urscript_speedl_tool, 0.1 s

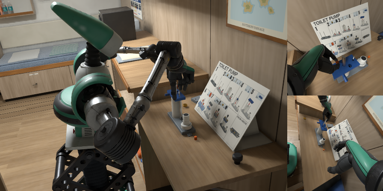R 90 427 919, 0 100 0, 46 0 89, 68, tips 15 5 124, 24 88 125, 7 88 125, -10 40 66, -21 39 59. L 116 562 1294, 6 90 -42, -99 0 -12, 2, tips 15 -33 124, 16 -56 126, 7 -45 62, -10 -42 56, -22 -42 51. Base. Camera 1550, -4 42 91, 100 10 0

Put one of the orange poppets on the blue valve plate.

speedl(in_tool([0.000, 0.000, 0.000, 0.00, 0.00, 0.00]), a=5) # right
rq_move(72) # right
set_thumb([0.000, 0.000, 0.000]) # right
set_index([0.000, 0.000, 0.000]) # right
set_middle([0.000, 0.000, 0.000]) # right
set_ring([0.000, 0.000, 0.000]) # right
set_little([0.000, 0.000, 0.000]) # right
speedl(in_tool([-0.004, 0.003, 0.004, 0.00, 0.00, 0.00]), a=5) # left
rq_move(255) # left
set_thumb([0.000, 0.000, 0.000]) # left
set_index([0.000, 0.000, 0.000]) # left
set_middle([0.000, 0.000, 0.000]) # left
set_ring([0.000, 0.000, 0.000]) # left
set_little([0.000, 0.000, 0.000]) # left
set_base([0.000, 0.000, 0.00])
